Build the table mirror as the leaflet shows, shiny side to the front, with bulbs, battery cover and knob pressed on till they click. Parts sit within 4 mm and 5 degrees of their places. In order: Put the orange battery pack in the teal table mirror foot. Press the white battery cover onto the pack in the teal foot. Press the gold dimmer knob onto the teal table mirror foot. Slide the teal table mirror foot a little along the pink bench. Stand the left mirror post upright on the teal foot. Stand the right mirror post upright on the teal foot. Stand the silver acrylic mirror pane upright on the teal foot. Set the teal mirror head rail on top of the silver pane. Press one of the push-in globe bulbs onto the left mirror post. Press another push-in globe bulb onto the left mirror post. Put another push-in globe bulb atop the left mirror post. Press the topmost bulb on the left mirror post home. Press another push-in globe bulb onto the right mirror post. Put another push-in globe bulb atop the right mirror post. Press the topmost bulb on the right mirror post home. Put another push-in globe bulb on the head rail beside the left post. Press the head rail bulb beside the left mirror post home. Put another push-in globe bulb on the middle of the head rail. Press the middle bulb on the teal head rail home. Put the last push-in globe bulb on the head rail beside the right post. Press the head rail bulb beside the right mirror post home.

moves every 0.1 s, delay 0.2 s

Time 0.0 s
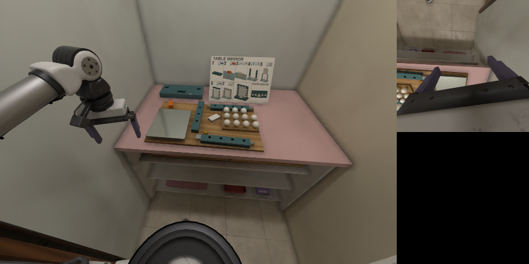C544 R436585333500600501402501479110e412545248 E488544

hold
R500497500
R500491500e500491500
R500483500e500482500
R500476500e500477500
R500473500e501477500
R500477500e501479500
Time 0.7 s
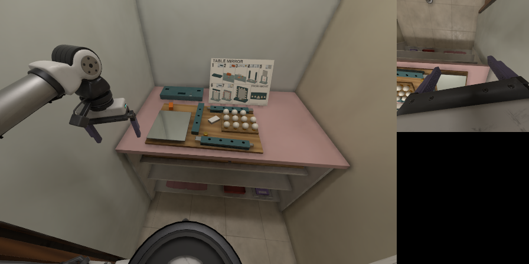C544 R436585333500600501402501479110e413546248 E488544

R500482500e500482500
R500483500e499482500
R500485500e499482500
R500491500e499487499
hold
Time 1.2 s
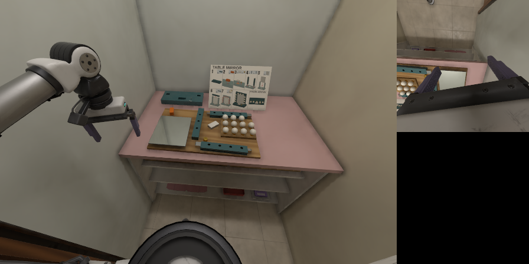C544 R436584333500600501402501479110e413545248 E488544

hold
hold
hold
hold
B503500499
B511499495
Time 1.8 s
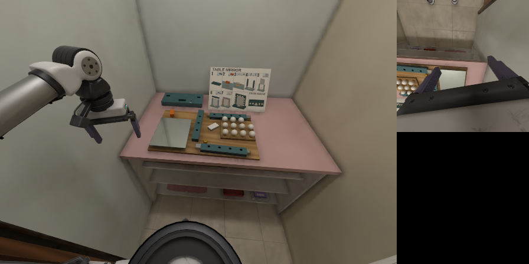C544 R436585333501600501402501479110e412545248 E488544

B522498489
B534497484
B544497479
B551496475
B558495472
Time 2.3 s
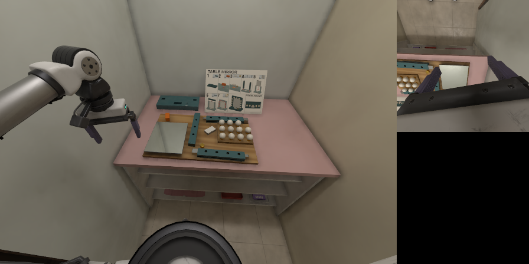C544 R436585334500600501402501479110e412545248 E488544

B563494470
B566494469
B566494468
B565494468
B562494470
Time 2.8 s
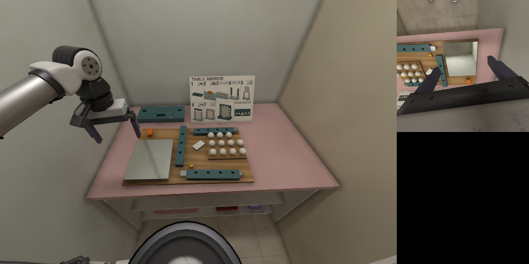C544 R437585333501600501402501479110e412545243 E488544

B558495472
B552495475
B543496479
B534497484
B523499489
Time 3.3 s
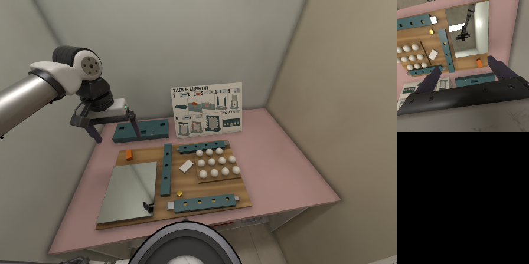C544 R437585333501600500402501479110e413544244 E488544

B512499494
hold
hold
hold
hold
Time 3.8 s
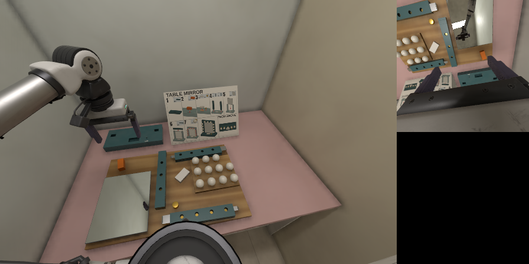C544 R436585333500600501402501479110e412545248 E488544

hold
hold
hold
hold
R495512507504498499460
R489524514508496497460
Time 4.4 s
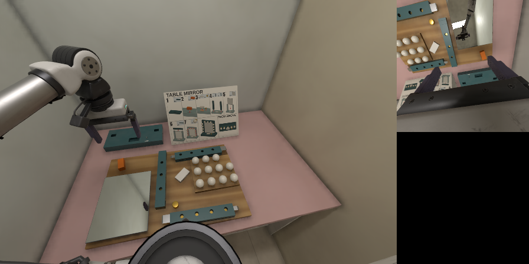C544 R436585333501600501402501479110e412545248 E488544

R483535519511495496460
R479541523513495497500
R476544523512495498460
R473544521508496500460
R472545518503497502466
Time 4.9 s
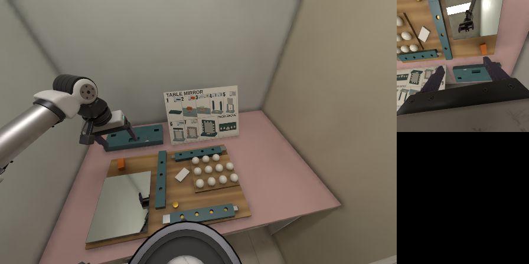C544 R429601343505598518404510473085e409557245 E488544

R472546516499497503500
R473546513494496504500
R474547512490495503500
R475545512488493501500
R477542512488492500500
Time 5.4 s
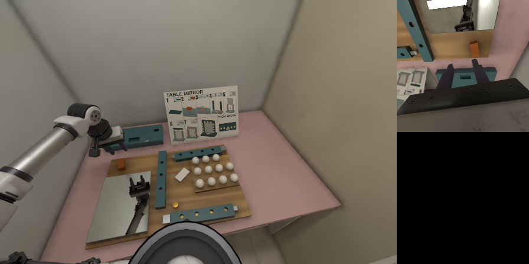C544 R414626351500599516406506466043e407569250 E488544

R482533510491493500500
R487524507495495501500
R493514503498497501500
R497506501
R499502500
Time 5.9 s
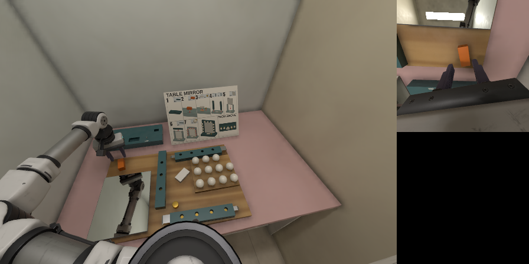C544 R405643356500600501411501455043e408575266 E488544

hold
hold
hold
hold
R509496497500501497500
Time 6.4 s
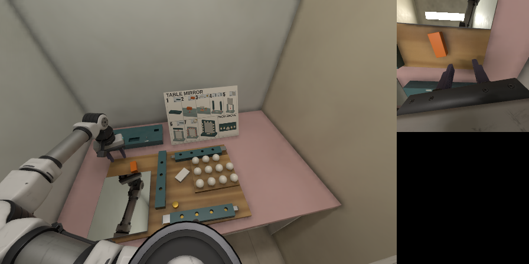C544 R404645356500600500411500454043e408576266 E488544

R519493494501502496500
R527497493502503498500
R529504493502503501500
R523509493500503502500
R515510494499503501500
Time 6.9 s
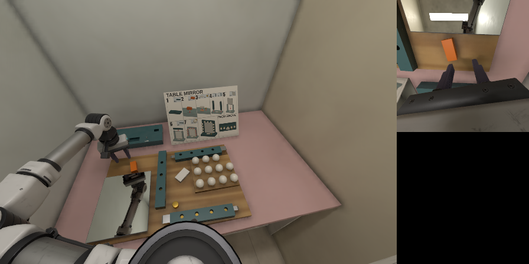C544 R411643354503600502410504457043e408576263 E488544

R508507497
R503503499500501500500
R500501499
hold
R500501500
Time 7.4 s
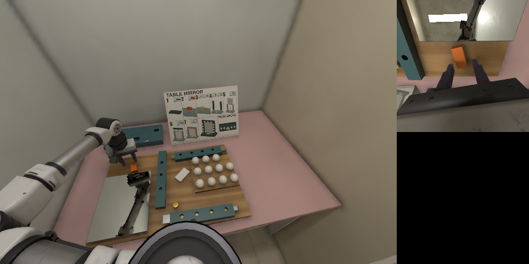C544 R418647352501600502408502461043e408577262 E488544

hold
hold
hold
R505509498499500500500
R509517497
R507519498499500500500
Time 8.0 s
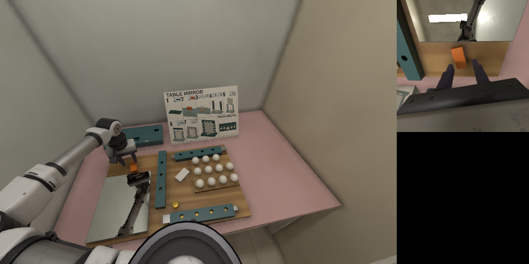C544 R418647352501600502408502461043e408577262 E488544

R502515499
R500510500
hold
R500501500
R500500500500500500460
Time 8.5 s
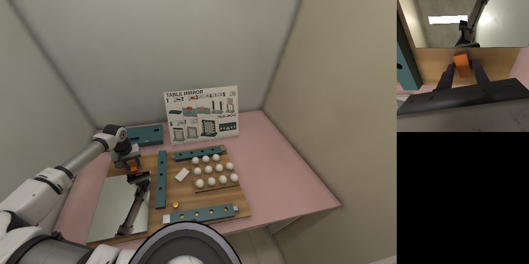C544 R421655351501600500408501461043e408581263 E488544

R500500500500500500460
R500500500500500500460
hold
R500500500500500500472
hold
hold
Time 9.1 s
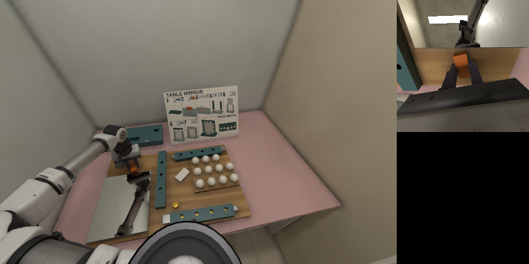C544 R421656351501600500408501460028e408581263 E488544

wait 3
R500489500
R500478501500499500500
R497473506501495500500
R494475513501491500500
R490482521501487500500
R487489525501484501500
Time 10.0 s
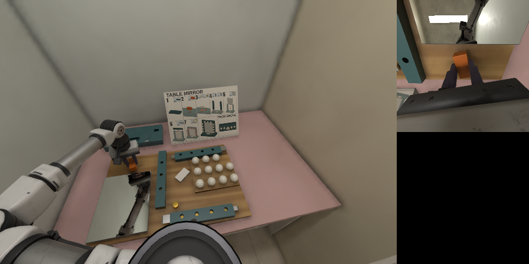C544 R420648352501600501409501458027e408577263 E488544

R486493527502482501500
R486493527502482501500
R487493527502482501500
R487493526501482501500
R488493525501482501500
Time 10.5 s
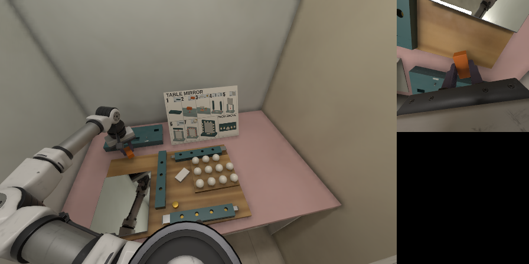C544 R414642365500600503426502433027e410575273 E488544

R489493523501482501500
R490493521500482501500
R491494519499482500500
R492495518499482500500
R492496516500482500500
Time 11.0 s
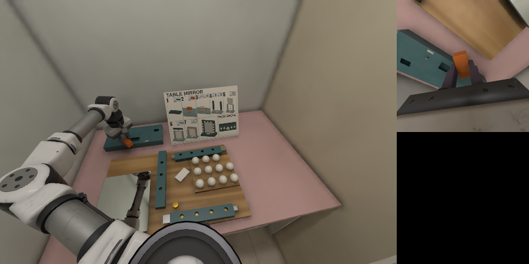C544 R407638378498600503452502412027e415573286 E488544

R492498515500482499500
R492499513499483499500
R493500512499483500500
R493501512500482500500
R493502512500483500500
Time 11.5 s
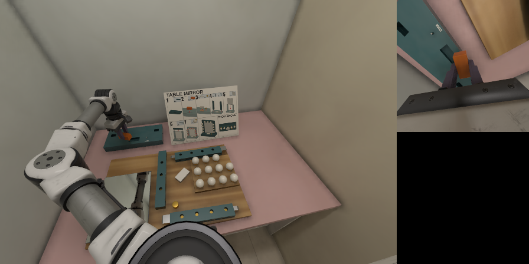C544 R403637387500600500484500401027e421574298 E488544

R494503511500484500500
R496504508500487500500
R498504506500491500500
R499502504501495500500
R500501502
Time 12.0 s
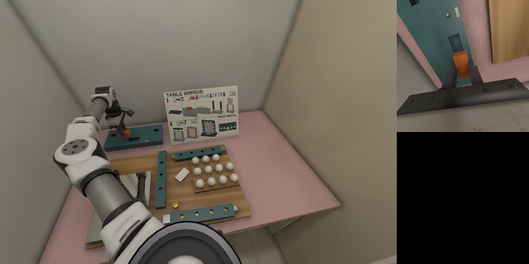C544 R399638392500600499515499401027e427575307 E488544

hold
R501500500
hold
R500500500
hold
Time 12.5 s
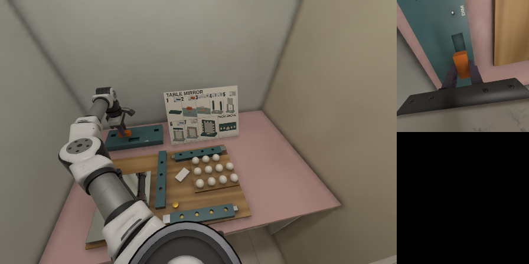C544 R399639393500600500519500402027e428576308 E488544

hold
hold
R509508502
R518516505500500499500
R519520505501500498500
R515518503
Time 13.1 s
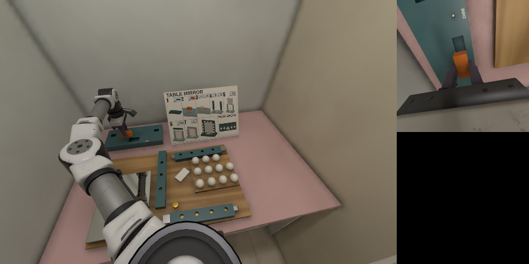C544 R402642394501600500519500402027e428577308 E488544

R508512501
R503506501500500499500
R501507501
R500510500
R500508500
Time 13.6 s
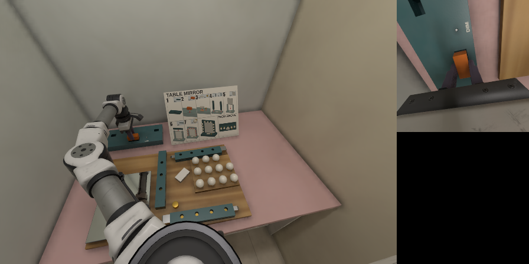C544 R407649395503600501519500402027e428581308 E488544

R500504500
hold
hold
hold
R500503500
R500505500
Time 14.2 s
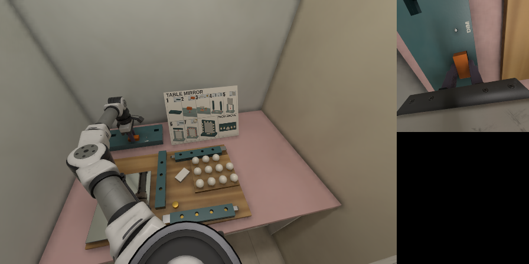C544 R407652395503600501519500402027e429582308 E488544

R500505500
hold
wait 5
R500502500500500500516
hold
hold
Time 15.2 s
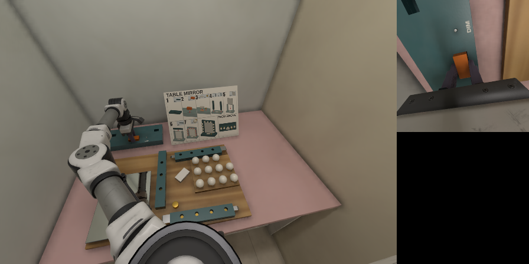C544 R407653396503600501519500402027e429583308 E488544

hold
hold
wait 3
R500489499
R502475499500499500508
R508464498499498499500
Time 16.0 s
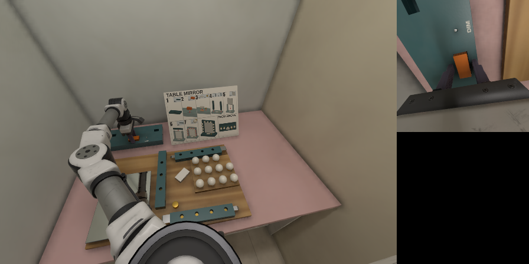C544 R407653396503600501519500402043e429583309 E488544

R516465495498496498500
R529477488495493499500
R539491479492491500500
R541500473492491502500
R540504469493492505500
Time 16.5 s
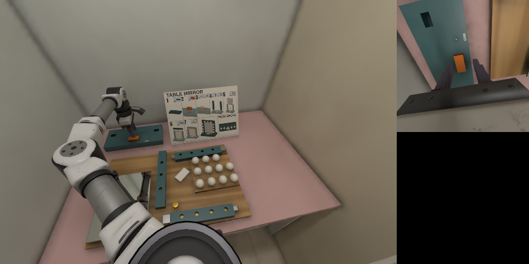C544 R415639393504600497525497403051e426575305 E488544

R539504468494492507500
R539503468496493508500e492493487
R540501469498493508500e493494488
R541499471500492508500
R541498473503491506500
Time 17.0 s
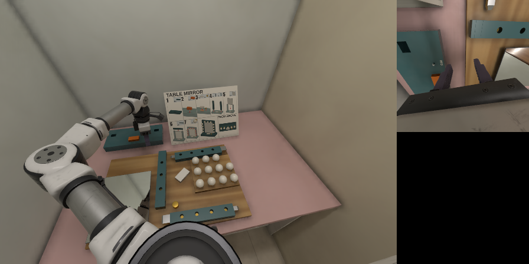C544 R436639377495599486540489409051e420571297 E488544

R542499474504491504500
R541500474505489501500
R540504474506488499500
R539508473506487498500
R538512472506486496500
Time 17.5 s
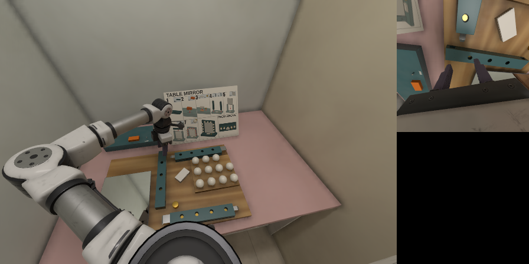C544 R456639363487599489554498416051e418567292 E488544

R536515472505485495500
R533516473505486494500
R527515478503489494500
R519512484502492495500
R510508491501495497500
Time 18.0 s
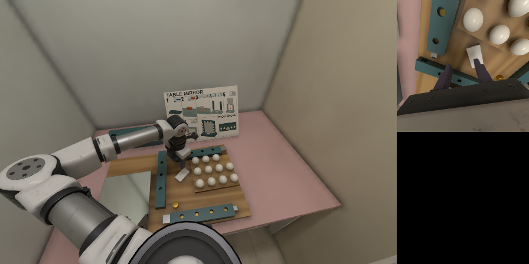C544 R477644349494600497574503433051e416571288 E488544

R504504496
R501502499
hold
hold
hold
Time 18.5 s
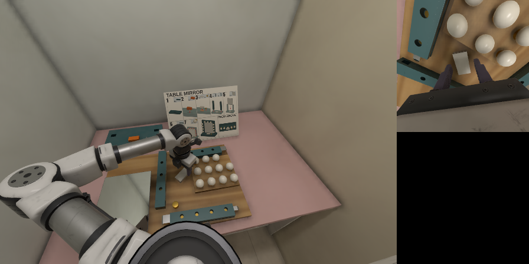C544 R484649342500600500581500441051e415575287 E488544

hold
R495509497501502499500
R491518495
R493520496500502499500e497514492
R498518499
R500512500500500500500
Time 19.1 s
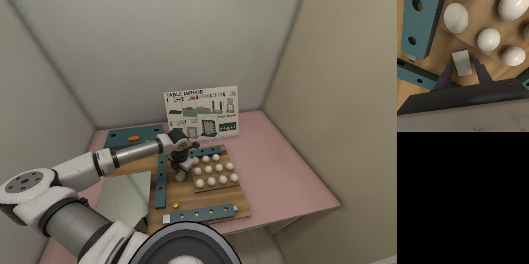C544 R482654341501600501579500439051e414577284 E488544

R500506500
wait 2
R500500500500500500460
R500500500500500500460
R500500500500500500460
hold
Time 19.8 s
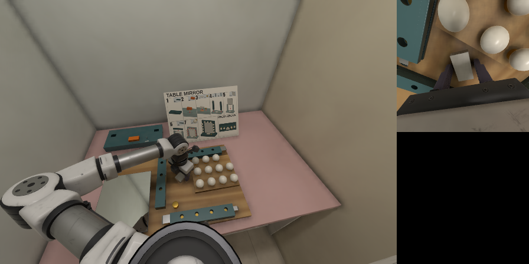C544 R481659341501600501579499439051e413581283 E488544

R500499500500500500464
hold
R500500500
hold
hold
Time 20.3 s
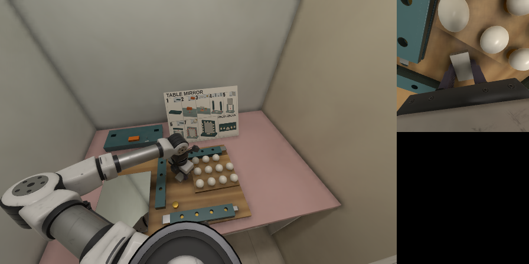C544 R481658341501600501579499439036e413581283 E488544

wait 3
R500488500
R499476501
R493469506500503500500
R486467513499506500500
R476470522498509501500
R468476528497511501500
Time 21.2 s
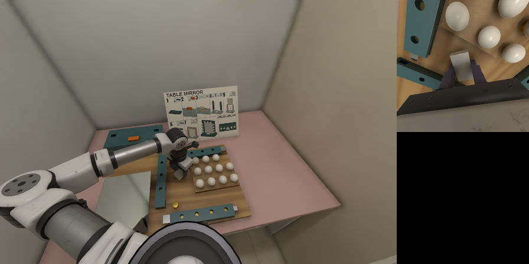C544 R480650342501600501578500437036e413576283 E488544

R463482531496511500500
R460487531495511500500
R458492530495511500500e505500511
R457495530495510500500e506502513
R456497530496510499500e506504513
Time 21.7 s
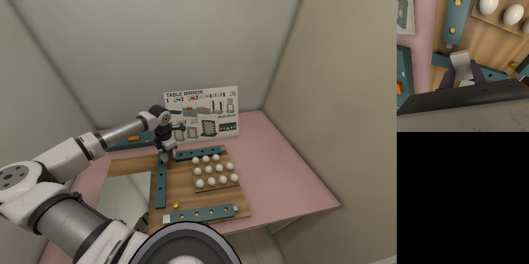C544 R463638356501600494565495424036e414569284 E488544

R455498529497510499500
R455500527498511499500
R456501527499511498500
R456500527500510498500
R456500527502510498500
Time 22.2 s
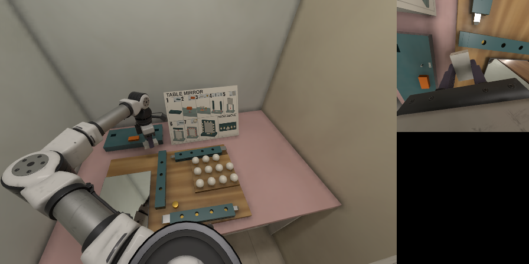C544 R439636372502599487548488413036e418570292 E488544

R456500526504511499500
R455500525506511499500
R455500524507510500500
R457502521507508501500
R466505516506507502500
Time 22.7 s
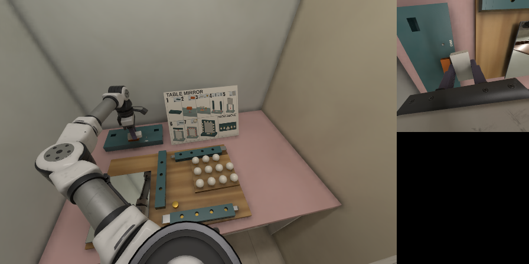C544 R415636386504599491530490405036e423573302 E488544

R475507512505505503500
R486505507
R494503503502501501500
hold
R500501501
